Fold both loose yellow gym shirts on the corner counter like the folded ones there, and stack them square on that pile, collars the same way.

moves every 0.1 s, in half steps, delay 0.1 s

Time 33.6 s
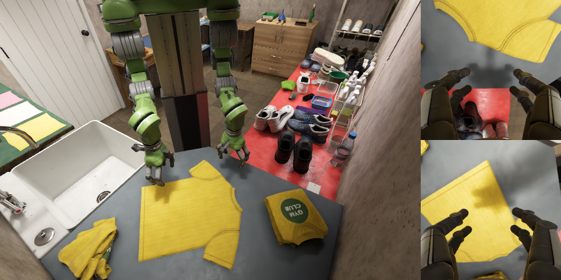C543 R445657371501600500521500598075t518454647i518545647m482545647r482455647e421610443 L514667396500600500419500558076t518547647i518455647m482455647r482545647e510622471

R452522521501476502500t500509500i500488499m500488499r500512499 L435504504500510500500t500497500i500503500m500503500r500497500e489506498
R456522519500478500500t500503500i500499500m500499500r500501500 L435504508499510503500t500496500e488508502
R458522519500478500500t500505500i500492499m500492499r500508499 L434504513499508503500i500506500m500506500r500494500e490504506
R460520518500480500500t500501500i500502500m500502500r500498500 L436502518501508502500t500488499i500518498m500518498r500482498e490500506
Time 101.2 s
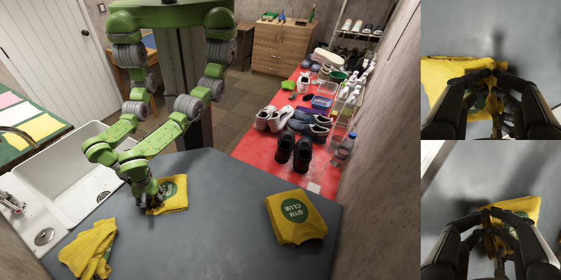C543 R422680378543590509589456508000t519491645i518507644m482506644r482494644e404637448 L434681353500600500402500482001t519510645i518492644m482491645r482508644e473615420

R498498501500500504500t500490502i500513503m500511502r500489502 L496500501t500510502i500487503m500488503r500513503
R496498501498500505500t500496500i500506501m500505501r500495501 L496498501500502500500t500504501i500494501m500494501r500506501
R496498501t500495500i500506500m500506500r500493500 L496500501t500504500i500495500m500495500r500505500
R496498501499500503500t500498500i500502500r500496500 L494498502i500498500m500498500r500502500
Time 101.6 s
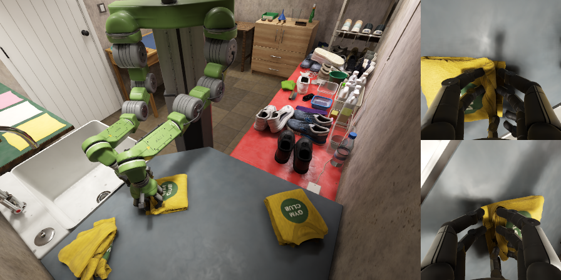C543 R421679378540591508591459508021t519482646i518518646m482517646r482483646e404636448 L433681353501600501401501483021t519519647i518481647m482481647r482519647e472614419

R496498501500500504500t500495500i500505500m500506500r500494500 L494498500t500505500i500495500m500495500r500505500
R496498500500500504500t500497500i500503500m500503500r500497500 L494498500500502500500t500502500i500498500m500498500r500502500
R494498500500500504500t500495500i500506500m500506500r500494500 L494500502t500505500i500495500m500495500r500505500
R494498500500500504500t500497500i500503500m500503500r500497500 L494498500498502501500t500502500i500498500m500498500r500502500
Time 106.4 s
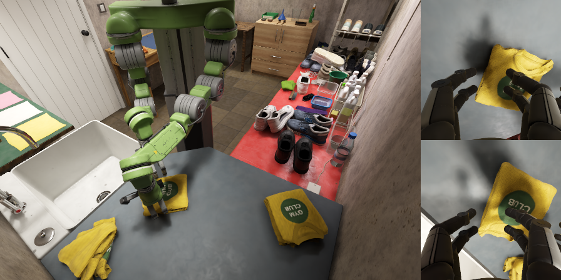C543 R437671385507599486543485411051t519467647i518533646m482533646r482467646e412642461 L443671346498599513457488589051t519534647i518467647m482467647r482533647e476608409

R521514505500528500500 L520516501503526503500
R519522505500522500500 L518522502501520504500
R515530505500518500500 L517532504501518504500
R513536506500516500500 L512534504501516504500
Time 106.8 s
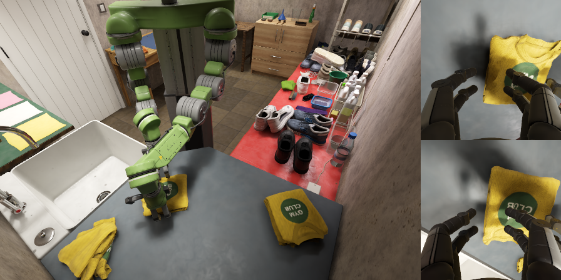C543 R440676386504599486526485405051t519467647i518533646m482533646r482467646e413646461 L447676346498599515473485595051t519534647i518467647m482467647r482533647e478611408

R508522503500510500500 L508522503501510502500
Le504516500
R501498502 L501498504
hold
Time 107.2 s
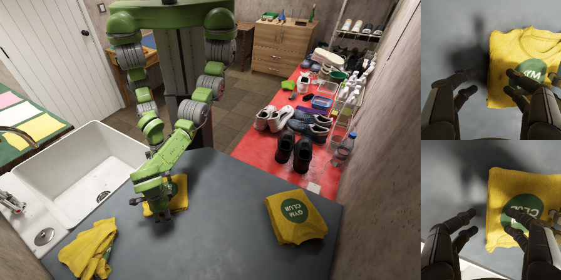C543 R441679386503599486522485404051t519467647i518533646m482533646r482467646e414648461 L448679346497599516478484596051t519534647i518467647m482467647r482533647e478613408

R501500502 L501500504
R501504502 L501504502
R501510502 L501510502
R501516502 L501514502
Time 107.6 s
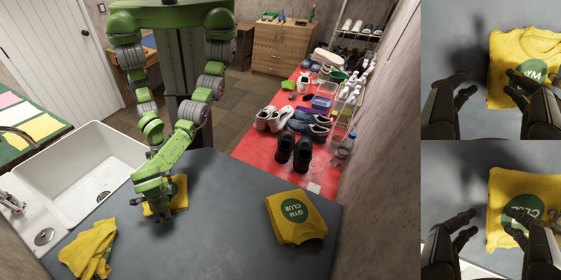C543 R441679386504599485522485404051t519467647i518533646m482533646r482467646e414648461 L448680346497599516478484596051t519534647i518467647m482467647r482533647e478613408

R501518502 L501516502
R501518504 L501516504
R500518504 L503516503
R500516504 L503516503
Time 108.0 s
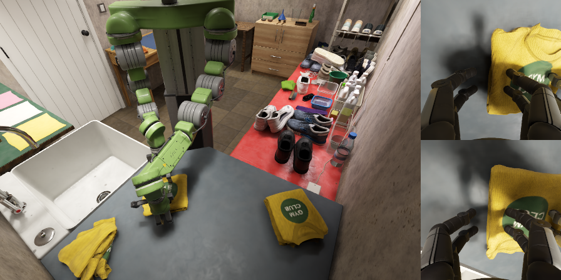C543 R441684386503599486522485404051t519467647i518533646m482533646r482467646e413650462 L448684346497599516478484596051t519534647i518467647m482467647r482533647e478614408

R501512502 L501512502
R501508502 Lr500501500
L501504504i500499500
hold
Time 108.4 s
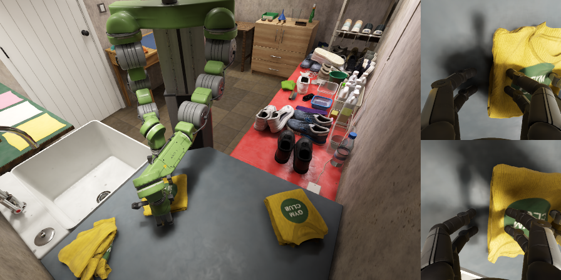C543 R441685386504599485522485404051t519467646i518534647m482534646r482467646e413651463 L448686346497599516478484596051t519534647i518467647m482467647r482534647e478615407

Lt500499500i500499500
Rr500499500 Li500498500m500499500
Rt500499500r500499500 Lr500499499
R500502500r500498501 L500504506t500499499
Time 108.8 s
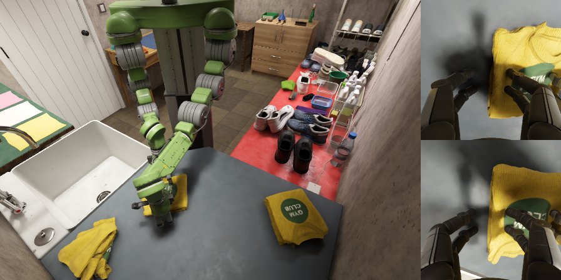C543 R441685386504599485522485404051t519467646i518534647m482534646r482467646e413651463 L448686346497599516478484596051t519534647i518467646m482467647r482534647e478615407

R501504497t500501500i500498500m500499500r500501501 Lt500498500i500500501m500501500r500498500
R501504497t500504499i500494499m500494499r500506499 L501506508t500496499i500505499m500506499r500495499
R501506497t500510498i500486497m500486497r500515497 L501506508t500491499i500513498m500513498r500488499
R500506496t500517496i500475493m500475493r500526493 L501506508t500484496i500524494m500523494r500478495
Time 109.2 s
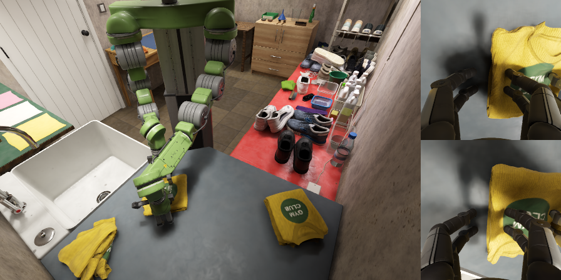C543 R441686386503599485522485404042t519471645i518529646m482528645r482472645e413651462 L448686346497599515478484596042t519530646i518471646m482472646r482531646e478616408

R501502497t500517496i500475493m500476493r500524493 L500504506t500479493i500529490m500528490r500470490
R502502499t500495502i500507503m500507503r500492503 L500504506t500484496i500519494m500519494r500476493
Rt500491504i500513505m500516506r500485506 L502502506t500492499i500507499m500507499r500486497
R500502500i500514504m500518505r500484505 L501500504t500499501i500496504m500496503r500497501
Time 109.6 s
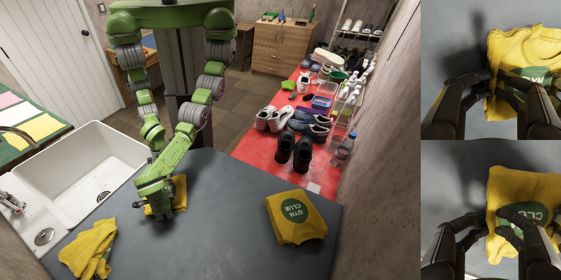C543 R442686385504599485522485404026t519479645i518521645m482518644r482483644e413651461 L447687347498599516478484596003t519515643i518495639m482494639r482512641e478616408

R501504497t500500501i500503502m500506503r500497502 L502504506t500505502i500488505m500489505r500506503
R501506497t500502500i500494499m500495499r500506499 L502504506t500509504i500483506m500484506r500512505
R501508497t500508498i500484496m500484496r500515496e501500497 L500506506i500488504e502516506
R501508497t500516495i500474491m500474491r500525491e499496498 L501506508m500494502r500511504e502514506
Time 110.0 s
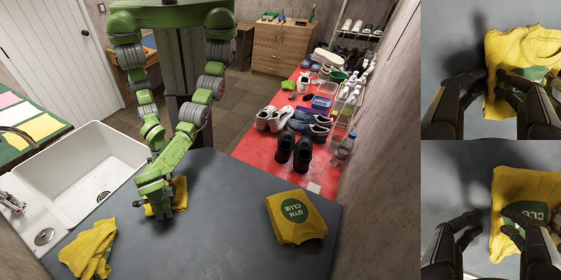C543 R442686384504599485522484404028t519478646i518522646m482522646r482481645e414651461 L447686348497599515478484596024t519520646i518480646m482479646r482516644e478618409

R502506499t500516494i500475490m500475490r500522491 Lt500502501m500499500r500506503e502508506
R500506500t500512496i500482493m500483493r500515494 L500508511t500497500i500505499m500506499r500499501
R500504500t500493505i500511506m500510505r500489506 L499508513t500492497i500512496m500513496r500491498
R500504500t500493504i500506504m500504503r500494504 Lt500486495i500521492m500521492r500482494
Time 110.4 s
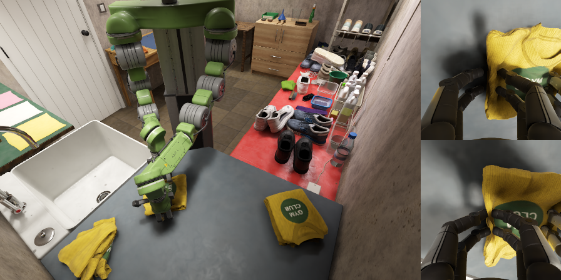C543 R442686383504599485522485404004t519489643i518509642m482510643r482491642e414650460 L447686349497599516478484596018t519517646i518483645m482484645r482514644e478619410

R502506499t500499501i500499501m500498501r500502501 L501510508t500481492i500526488m500526488r500476489
R501508497t500507497i500491498m500492498r500511496 L502508506i500519491
R500508496t500509497i500490497m500490497r500513495 L501508504t500486494i500516493m500518491r500480490
R501508497t500512495i500483493m500483493r500518491 L501510504r500480491
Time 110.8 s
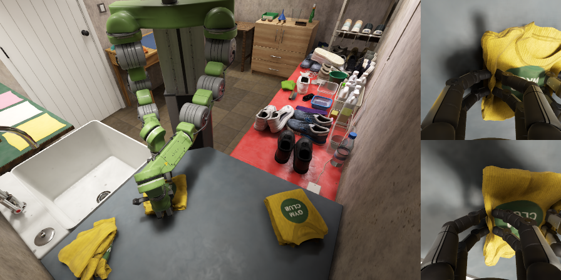C543 R442686382504599485522484404003t519489644i518508643m482508643r482490644e414650459 L447686350497599516478484596001t519511643i518494641m482492642r482509642e478620411

R501508497t500513494i500481491m500481491r500521489 L500510506t500483493i500520490m500522489r500476488
Rt500515493i500479489m500478489r500525487 L501510508t500479490i500524486m500527485r500471484
R501510497t500518491i500475486m500474486r500529484 L501510508t500479488i500526484m500528483r500470482
R501510497t500521488i500472482m500471482r500532480 L501512508t500478488m500529483r500469482
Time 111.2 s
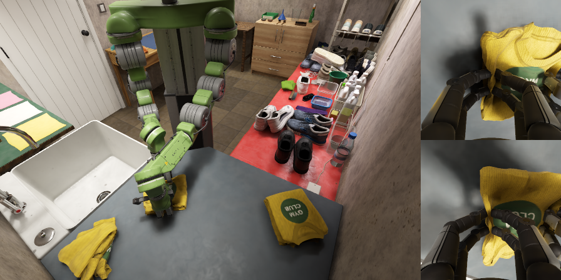C543 R442686381504599485522484404001t519490644i518506643m482507643r482491644e414650459 L447686350497599515478485596000t519510644i518494642m482492643r482508643e478620412

R501510497t500522488i500471481m500470481r500533479 L501512508i500527483
R499510498 L501512508
Lm500530482
hold
